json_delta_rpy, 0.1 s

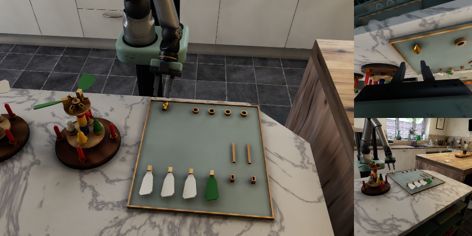R 446 154 932, 67 -10 -74, 15 99 0, 37. Base. Camera 1302 287 1699, -69 -6 -72, -9 100 0

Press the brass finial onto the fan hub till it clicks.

{"arm": {"position": {"x": -0.9, "y": 3.6, "z": -3.3}, "rotation": {"roll": -0.1, "pitch": -0.1, "yaw": 0.4}}}
